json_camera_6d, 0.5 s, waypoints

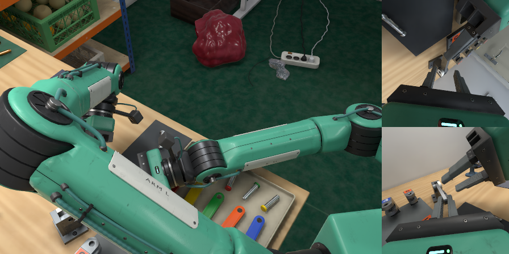R -166 133 790, -95 30 -6, -27 -74 61, 12. L -207 103 780, -10 98 -15, 48 -8 -88, 44. Camera 740, 0 -64 -77
{"right": {"position": [-0.166, 0.133, 0.790], "rotation": [-0.134, -0.602, -0.787, -0.271, -0.742, 0.614], "gripper": 0.012}, "left": {"position": [-0.207, 0.103, 0.780], "rotation": [0.874, 0.158, 0.460, 0.476, -0.084, -0.875], "gripper": 0.044}}

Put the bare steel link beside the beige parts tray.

{"right": {"position": [-0.167, 0.133, 0.790], "rotation": [-0.136, -0.603, -0.786, -0.268, -0.741, 0.615], "gripper": 0.009}, "left": {"position": [-0.209, 0.149, 0.779], "rotation": [0.875, 0.160, 0.457, 0.472, -0.074, -0.879], "gripper": 0.040}}
